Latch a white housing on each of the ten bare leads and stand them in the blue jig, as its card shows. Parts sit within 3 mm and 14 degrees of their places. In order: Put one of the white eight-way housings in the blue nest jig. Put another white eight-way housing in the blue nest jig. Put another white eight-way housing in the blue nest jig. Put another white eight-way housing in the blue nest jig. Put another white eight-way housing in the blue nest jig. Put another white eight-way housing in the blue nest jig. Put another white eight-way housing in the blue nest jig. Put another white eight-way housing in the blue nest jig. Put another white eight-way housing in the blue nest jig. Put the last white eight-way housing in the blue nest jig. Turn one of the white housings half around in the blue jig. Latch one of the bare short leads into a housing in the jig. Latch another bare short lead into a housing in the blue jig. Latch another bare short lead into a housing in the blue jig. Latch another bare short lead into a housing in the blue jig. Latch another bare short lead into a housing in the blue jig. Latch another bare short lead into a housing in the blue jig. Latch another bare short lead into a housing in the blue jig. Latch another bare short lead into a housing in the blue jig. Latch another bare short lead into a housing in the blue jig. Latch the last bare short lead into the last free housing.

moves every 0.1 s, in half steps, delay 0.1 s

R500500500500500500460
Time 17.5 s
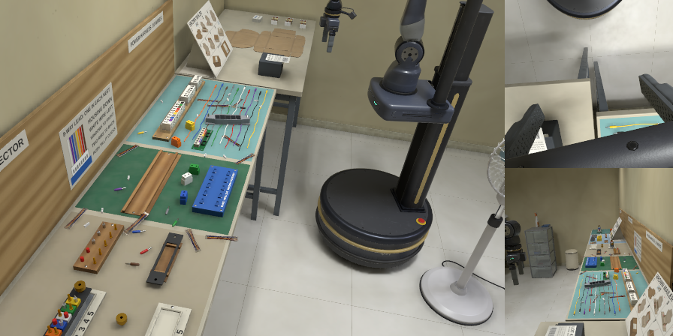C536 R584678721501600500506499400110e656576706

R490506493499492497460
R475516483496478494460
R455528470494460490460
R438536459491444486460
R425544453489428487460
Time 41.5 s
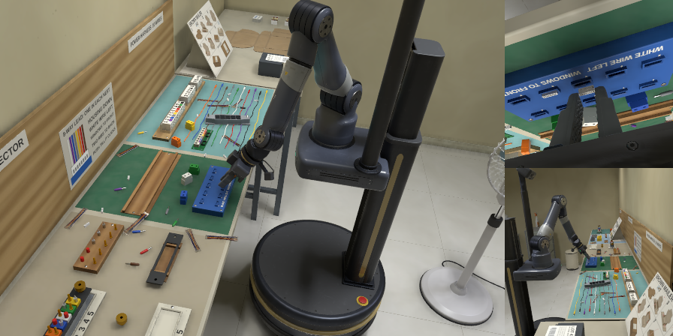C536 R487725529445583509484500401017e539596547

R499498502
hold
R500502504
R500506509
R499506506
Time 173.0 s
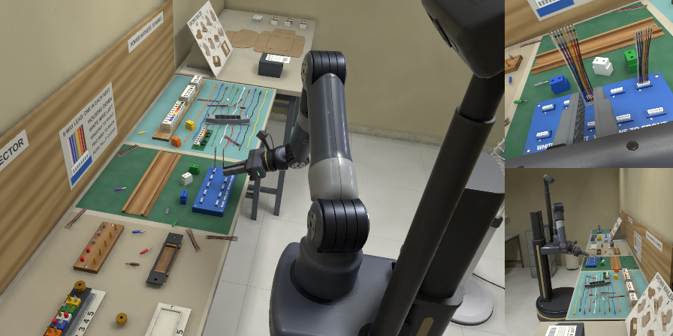C536 R486717537406533512514503599013e544617504

R450528532509504509500
R453516512
R471506499
hold
hold
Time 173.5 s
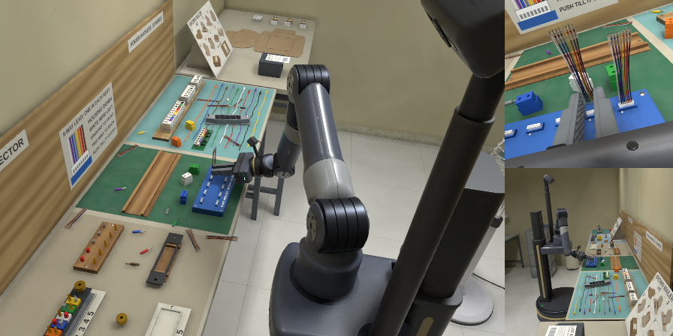C536 R477722542406529515516500599013e538624508

hold
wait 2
R497498496
R498498495
hold
hold
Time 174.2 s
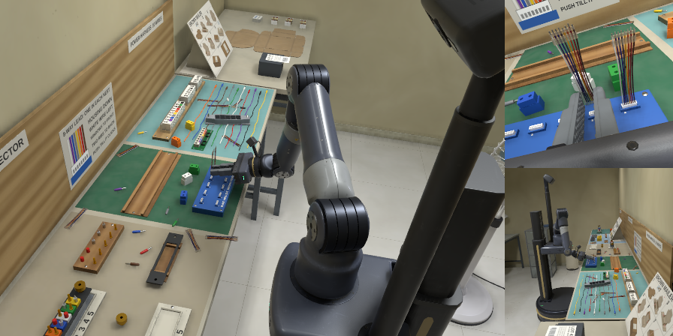C536 R477722541406529515516500599013e538623507

hold
R504504506501500494500
R507510513501502489500
R505510512505502491500
R504508506509500496500
R502508501
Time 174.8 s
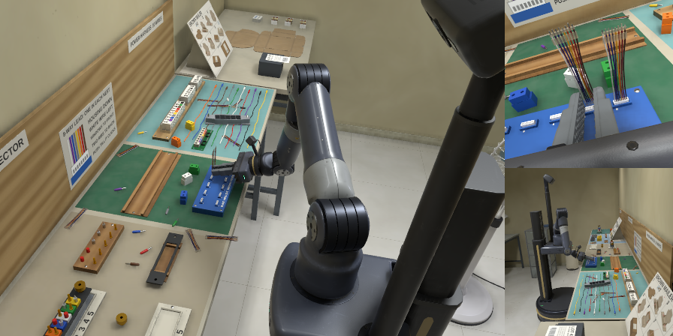C536 R478724543407534516516496599013e538623507

R500506500503500499500
R498502499
hold
hold
R500500496
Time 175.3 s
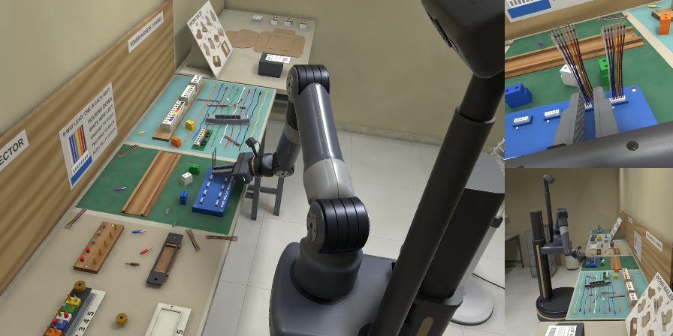C536 R478725544407534517516494599013e538624508

R501500494
R499500493
R497500492500500500500
R497500492
R496502494
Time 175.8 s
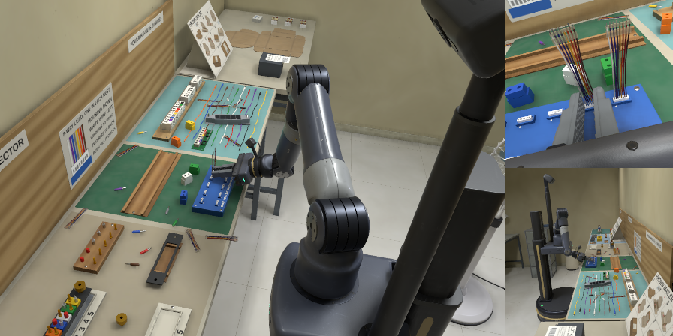C536 R478725542407534517516494598013e538623507

R496502494
R496502494
hold
hold
hold
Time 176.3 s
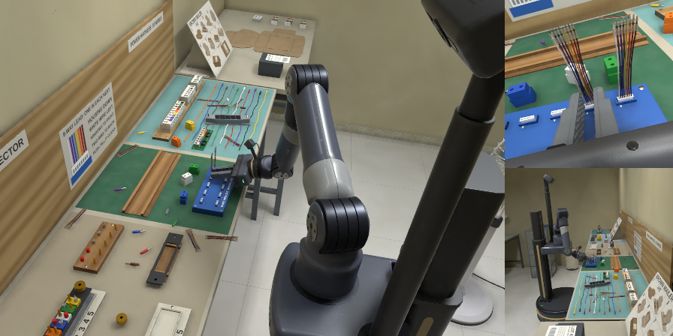C536 R477725541408534517516494599013e537623507

hold
hold
R499500497
R498502495
hold
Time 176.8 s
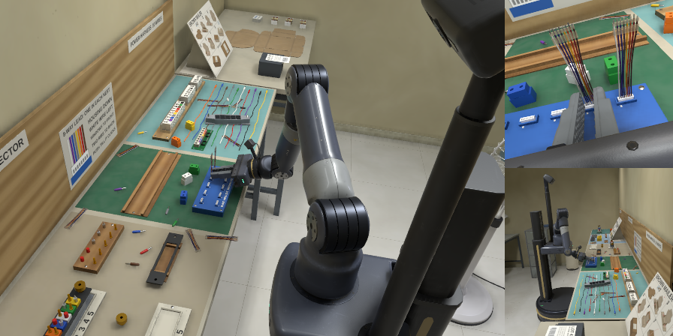C536 R477725541407534517516494598013e537623507

R500504496497500501500
R501502498493500501500
R501500498487500503500
R500500500486500502500
R500502500488500501500
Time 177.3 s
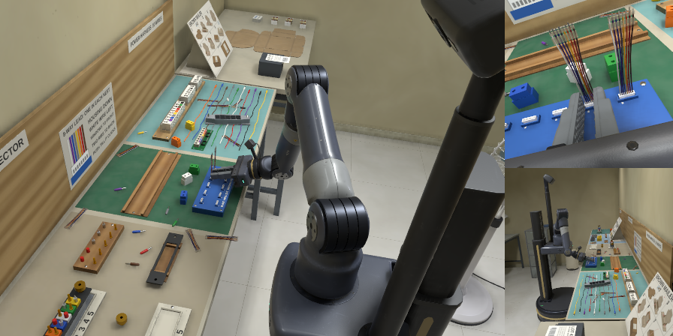C536 R477726541407534515517502599013e537624508

hold
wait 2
R501500498
R501502498
R501506498
R499508497
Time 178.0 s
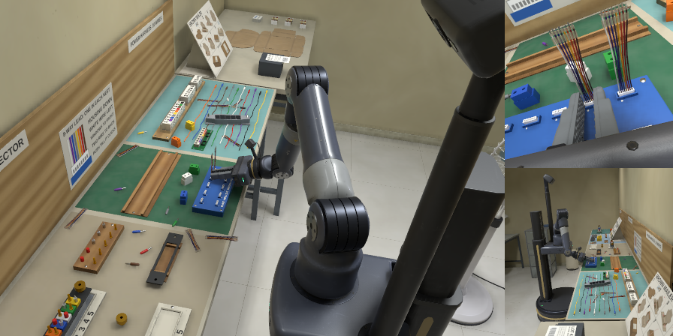C536 R477726541407534514517504599013e537625508

hold
hold
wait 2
R500500500500500500500
hold
hold
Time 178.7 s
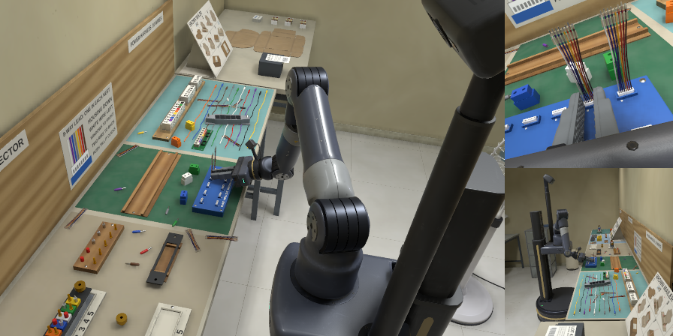C536 R477726541406532514517505598013e538626509

hold
R501500498500500500500
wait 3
R500500500500500500510
R500500500500500500509
hold
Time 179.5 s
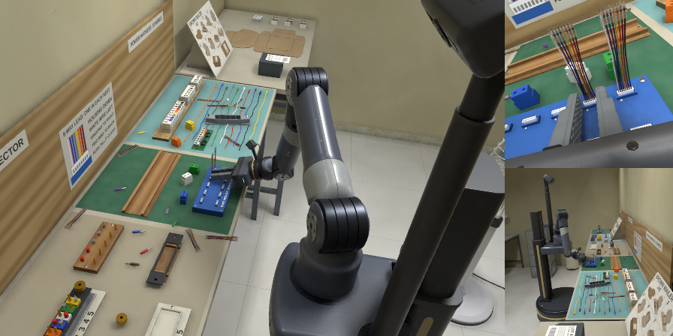C536 R477726542406532514517505598022e538626509

hold
R504496497501500498500
R521492490503498495500
R539486482510494494500
R544466471532480490500
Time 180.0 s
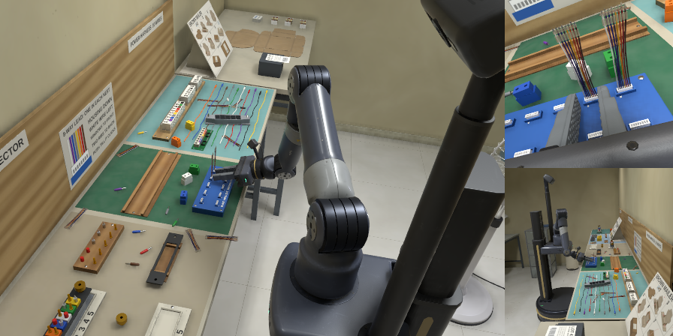C536 R482725540407535514515501599022e541623508

R539446464557466485500
R530440459573454481500
R520444456577448481500
R512454455576444483500
R508466450575440485503
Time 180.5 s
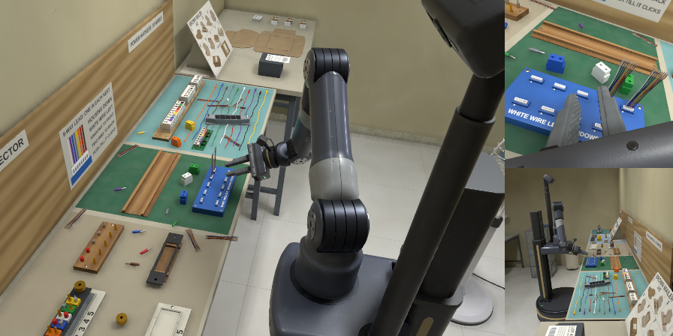C536 R489711529410544500471442576022e546606497

R502476449571436489500
R497482449568434490504
R494488450564432493500
R493492449564428495504
R491496452562428498500
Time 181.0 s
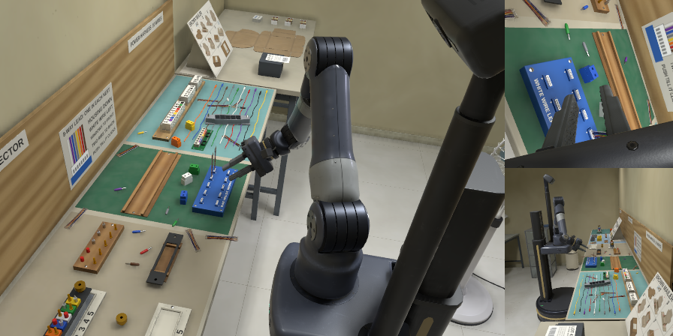C536 R489706515421558479441419498031e543598488

R491498452561424500500
R491500452557422502500
R491500452555420503504
R492498455551420506500
R491498457547420509500
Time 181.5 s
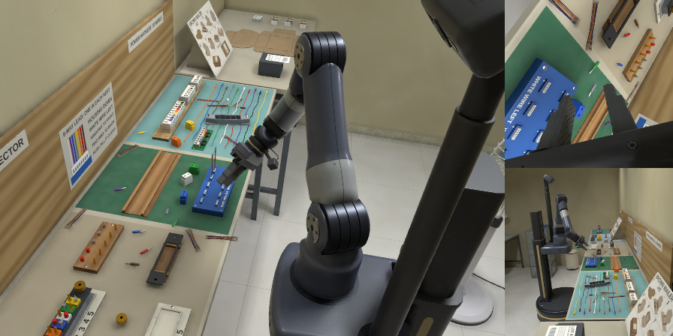C536 R486706503442572462475440424035e536593480

R492500455545416509500
R490502454543414509500
R489502456539414511500
R487504455535412511500
R486508457530412511500
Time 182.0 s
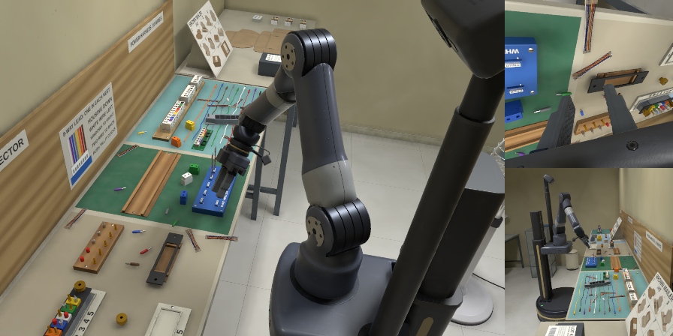C536 R483707491469584455551475418035e528590472

R483512460528410512500
R481516459523408512500
R478520459520408510500
R475526462518408509500
R471532465513408509500
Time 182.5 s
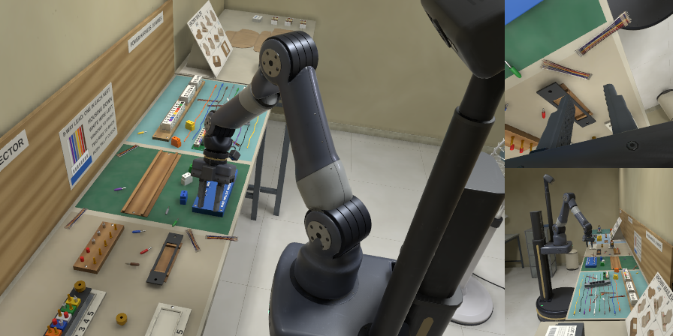C536 R478712480498591459599495484035e517592466

R470534471510414507500
R472534476506426505500
R476530481504444505500
R480524485503462504500
R491512491502480501500
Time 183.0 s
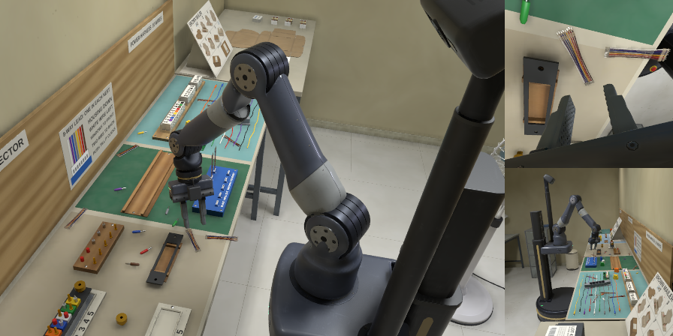C536 R471721473516594469589499545035e504598463

R499502497500494500500
hold
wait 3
R502500501
hold
hold
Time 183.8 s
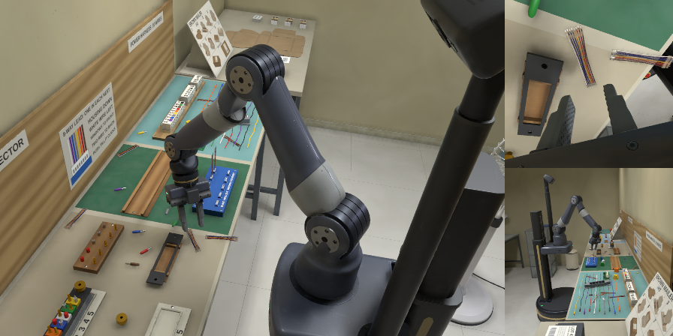C536 R470721473517594469588499547035e503598463

R502498501
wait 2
R508508488500500500492
R513518475
R514534473502498501500
R510548480
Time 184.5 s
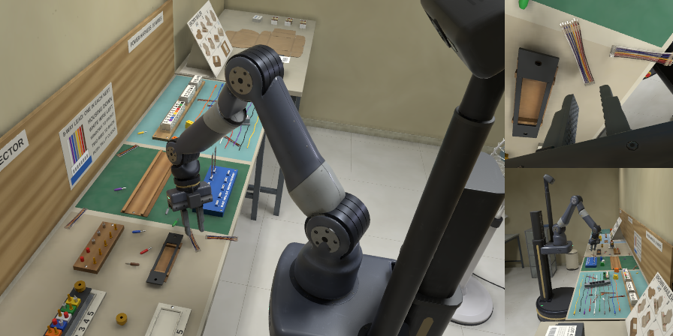C536 R472725469517594470588499548027e502599462

R505548489
R502540496499500502500
R503530499
R502518501
R502508501
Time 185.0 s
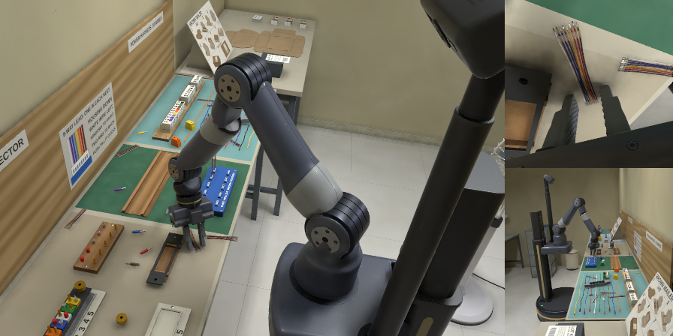C536 R473734468516594470588500548027e497604465

hold
hold
R502506501
R503504499500498500473
hold
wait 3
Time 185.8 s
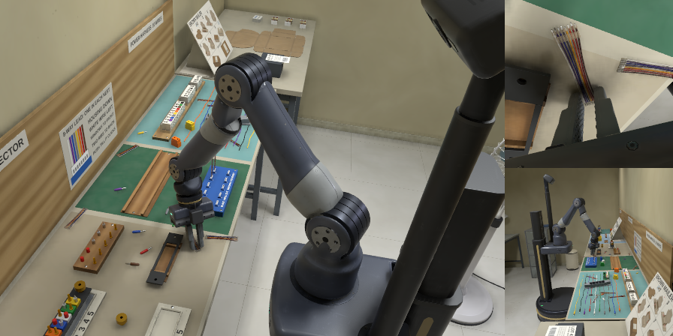C536 R473734468517594470587500548014e498604465

hold
R500500500
R500478500
R502450501500504500500
R505430507500530500500
R508426515497560501500
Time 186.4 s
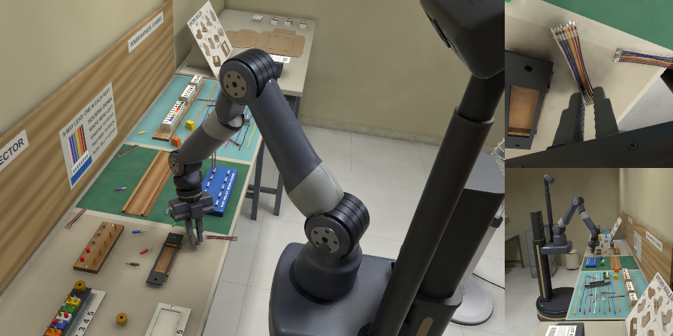C536 R473726469514594469591500540013e503598462

R508434524494582499500
R509448530488592494500
R509464534482596491500
R510474537480596490500
R509480539475598487500
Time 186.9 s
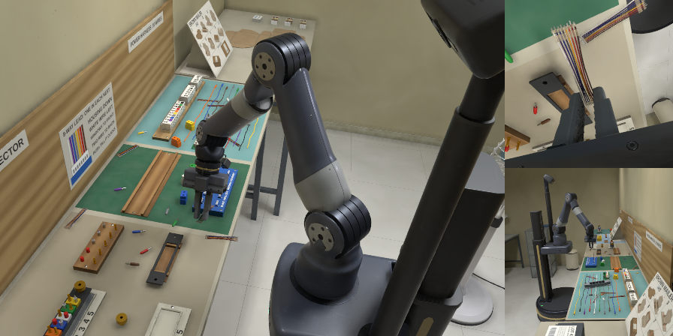C536 R475713477487590457590493457013e518591466

R509486539471596487500
R510492541466592487500
R511494539463590485500
R509496539460588486500
R509498539457588487500
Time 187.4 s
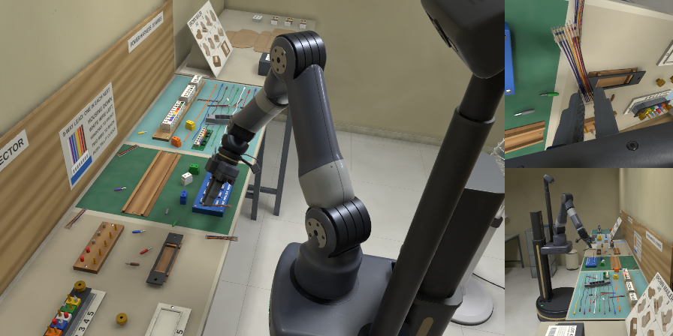C536 R478710488458578454524460411013e526593475

R509498539451588486500
R509498536448586487500
R509498536446584488500
R509498539444580491500
R509500539439580491500
